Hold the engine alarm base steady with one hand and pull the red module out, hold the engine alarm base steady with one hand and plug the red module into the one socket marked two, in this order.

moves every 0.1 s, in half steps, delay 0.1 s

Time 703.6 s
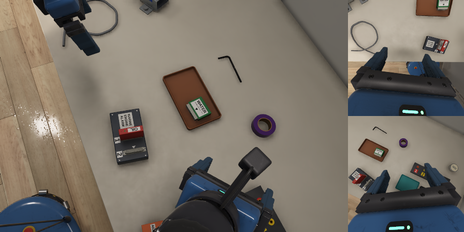C566 R532616273547575547583481448094e448598195 L464623350523597507527501404094e396595294

hold
R500504500 L500504500
R500518500e500518500 L500518500e500518500
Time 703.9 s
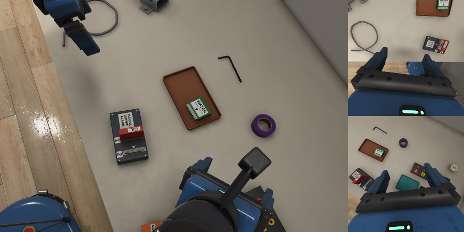C566 R532616273547575547583481448094e448598195 L464623350523597507527501404094e396595294

R500534500e500536500 L500534500e500536500
R500546500e498544499 L500546500e498544499
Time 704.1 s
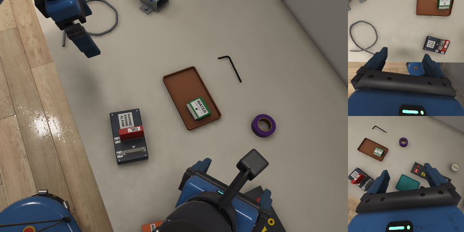C566 R532619273547575547583481448094e448599195 L464626350523597507527501404094e396596294

R500548500e498542499 L500548500e498542499
R500548500e498542499 L500548500e498542499
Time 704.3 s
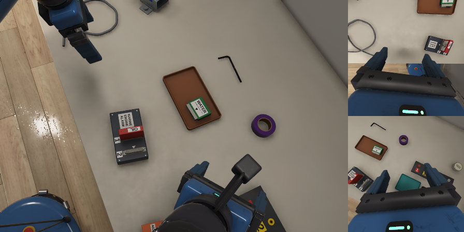C566 R532624273547575547583481448094e448604195 L464632350523597507527501404094e396601294

R500540500e500540500 L500540500e500542500
R498538499e500540500 L498538499e500540500
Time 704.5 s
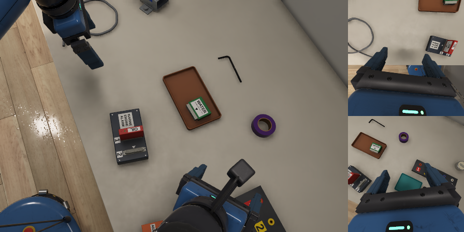C566 R532630273547575547583481448094e448609195 L464637350523597507527501404094e396606294

R498534499e500540500 L498534499e500540500
R500524500e503536502 L500524500e503536502
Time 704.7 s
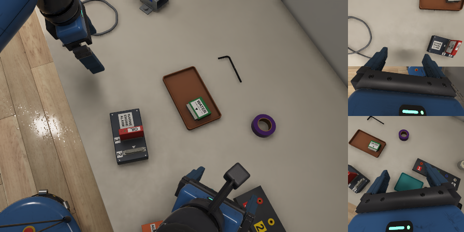C566 R532634273547575547583481448094e448613195 L464641350523597507527501404094e396610294

hold
hold
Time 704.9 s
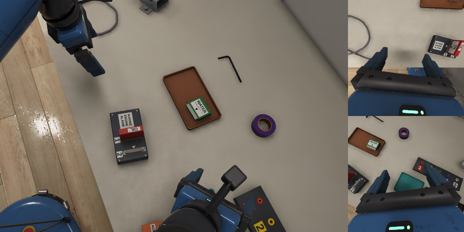C566 R532636273547575547583481448094e448618195 L464643350523597507527501404094e396615294

hold
hold
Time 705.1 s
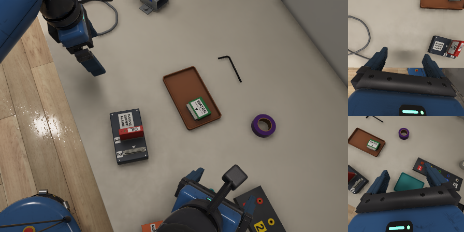C566 R532636273547575547583481448094e448618196 L464643350523597507527501404094e396615294

hold
R493502502499496502484 L504502495498508499500
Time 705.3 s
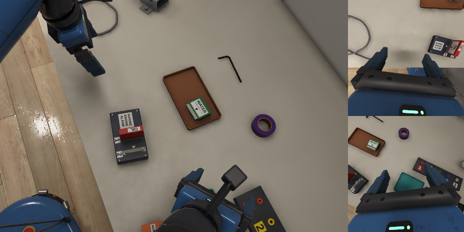C566 R532636273547575547583481448094e448618195 L464643350523597507527501404094e396615294

R484502508500492503500 L507502490497516498500
R476504515500490503500 L511504486496522499500
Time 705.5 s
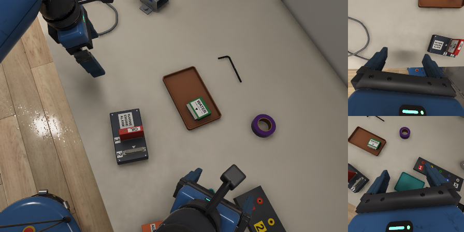C566 R531636273545575548584481450094e448618195 L464643349524597505523500403094e396615294

R470506517499486504500 L514504481494530498500
R463506520498482506500 L518506473494538495500
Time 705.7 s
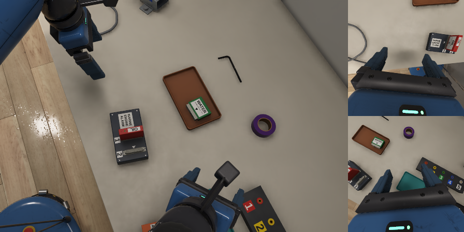C566 R528637275542576549587482454078e448618195 L466644347524597501513498401094e397615294

R458506523500480507500 L519508472492544494500
R454508525500478507500 L520508470490546493500
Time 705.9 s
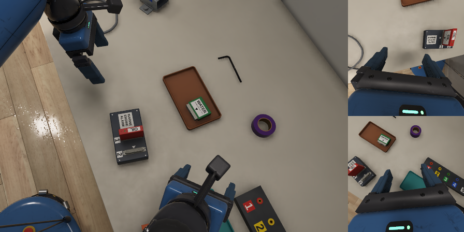C566 R524637278537577552590484460078e447618195 L468645344526596495498495400094e397614295

R452508527501478506500 L521506468490546490500
R452508527502478507500 L521508468490548490500
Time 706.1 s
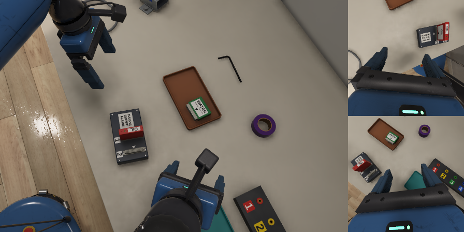C566 R519638281530578555594486468078e447618196 L470646341527595486480492402094e399614296

R452508527502478507500 L521508468490548490500
R452510527502476507500 L521508468488548489500
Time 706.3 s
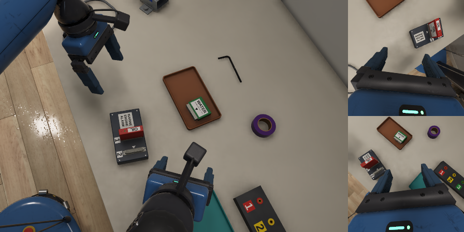C566 R514639284524578558596489476078e446618196 L472647337527594478461489408094e400613297

R452510527502476507500 L520508470488546486500
R455508527502478507500 L518510469488544486500
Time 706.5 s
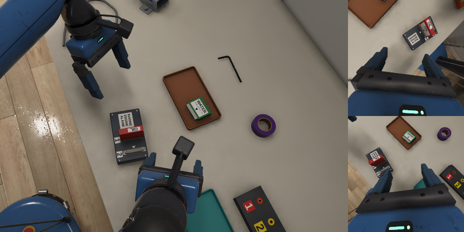C566 R508640287516578560598491484078e446618196 L475648334527591468445488418094e402612299

R455508527502478507500 L518510469486544485500
R454510528504478505500 L517510468486544482500
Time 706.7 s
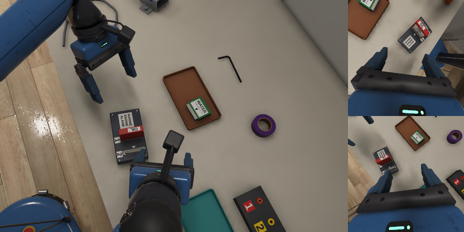C566 R504641290510578562600494493078e446618196 L477649330525588460431487429094e404611300

R455510527504478505500 L517510470486542482500
R459510525504478505500 L516510472486540482500
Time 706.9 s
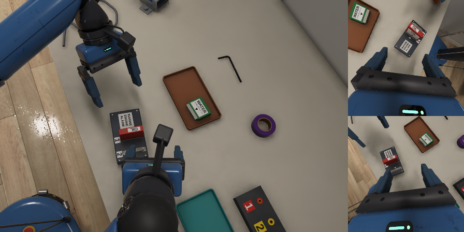C566 R498643293503577563600496501078e446618197 L479650327524584451419489442094e406610302

R464510525506480505500 L514510475488534483500
R469510522505484504500 L510510477488528486500
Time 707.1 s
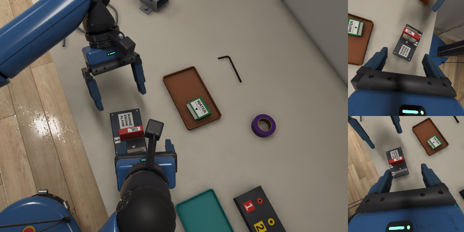C566 R494644296496576564600497509078e447618198 L480651324521579443411492456094e408608303

R474510518505486504500 L507510480488524486500
R479510514503488502500 L504510485490520487500
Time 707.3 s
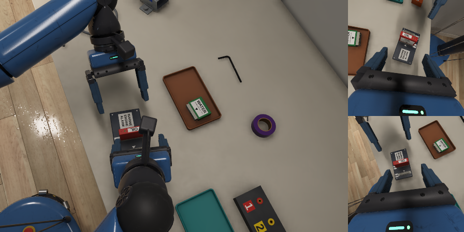C566 R491645298491575565599498515078e447618199 L481652321519575437406495465094e410607305

R485508514503492502500 L503508490492516491500
R489508512502494504500 L502506494495512494500
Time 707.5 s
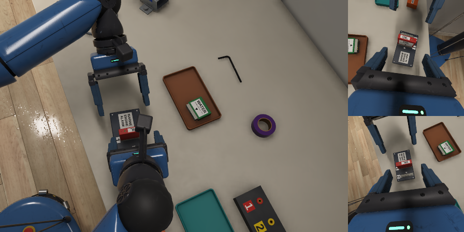C566 R489646300488574566598499519078e447618199 L482654320518572433404498472094e411605306

R494506508502494501500 L501504496495508494500
hold
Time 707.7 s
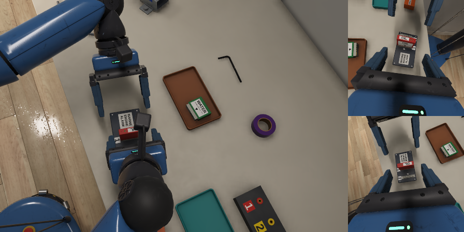C566 R488647301486574566598500521078e447617200 L482654319516570431403499477094e413604307

L500500500500502500500
hold
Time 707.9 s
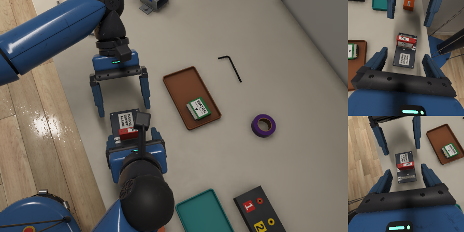C566 R488647301485573566598500522078e448617200 L482654319516569430403500478094e413604307

L500500497500500500500
hold
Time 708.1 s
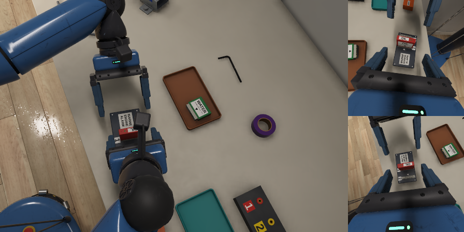C566 R488647301485573566598500522078e448617200 L482654319516570430402500478094e413604308

R500500500 L500500500
R499504502 L500504500
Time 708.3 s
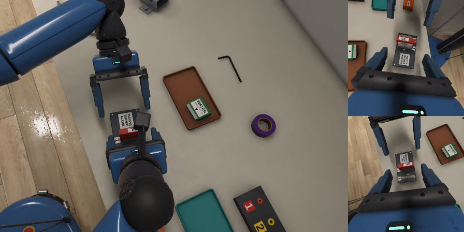C566 R488647301485573566598500522078e448617200 L482654319516569430402500478094e413604307

R496516509 L500518490
R494530518 L503534480
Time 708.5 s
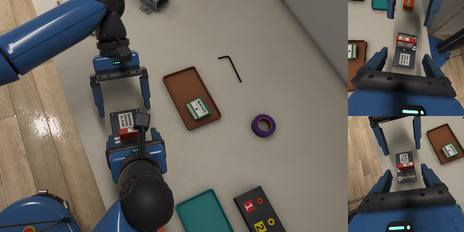C566 R488648302485573566598500522078e448617200 L482655319516570430402500478094e413604307

R495538524 L505544474
R494536525 L506544472
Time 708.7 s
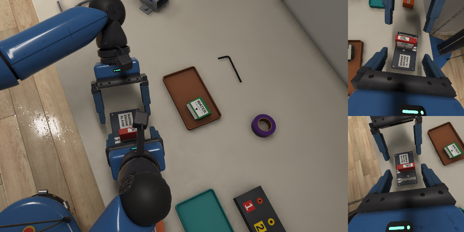C566 R487652304485573566598500522078e448617201 L482660316516569430402500478094e413604306

R492532524 L506538472
R494526521500500500500 L505530476
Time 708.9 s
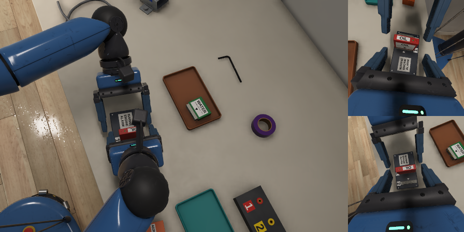C566 R486656307485573566598500522078e448617203 L483665313516569430402500478094e414605305

R495518516 L504524481
R496512512 L502516487
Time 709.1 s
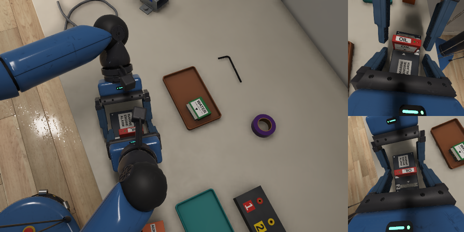C566 R486659309485574566597500522078e449616204 L484668310516569430402500478094e414605304

R498506506 L502508494
hold
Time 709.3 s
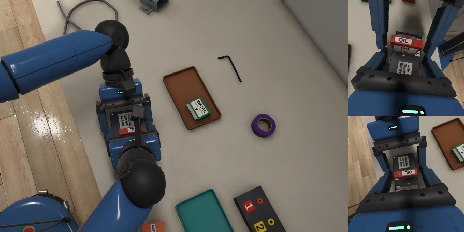C566 R485660310485574566597500522078e449616205 L484669309516569430402500478094e414605304

R500500500
R500500500500500500460 L500498500500498500460
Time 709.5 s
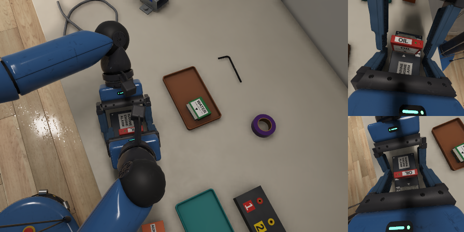C566 R485660310485574566597500522078e449616205 L484670309516569430402500478094e414605304

R500500500500500500460 L500498500500498500460
R500500500500500500460 L498500499500500500460
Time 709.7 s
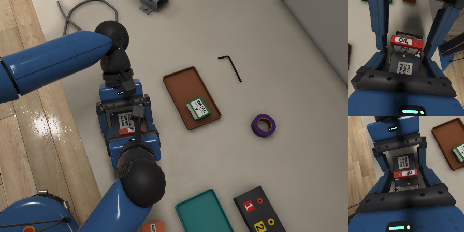C566 R485660310485574566597500522078e449616205 L484670309516569430403500477094e414605304

R500500500500500500460
R500498500500500500460
